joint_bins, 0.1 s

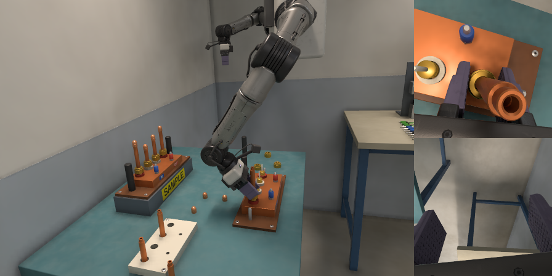R joints 5 102 -13 138 -87 76 -135, 308 -398 427, 0 0 -100, 0 -100 0, 94. L joints 49 66 -106 82 87 -75 10, 237 530 78, -64 9 -76, 15 99 0, 30. Torso joints 604. Base. Camera 291 1345 519, 9 -95 -30, -99 -7 -8

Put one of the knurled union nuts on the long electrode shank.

128 128 128 128 128 128 128 255 130 128 122 141 99 126 118 0 128 128 128 128
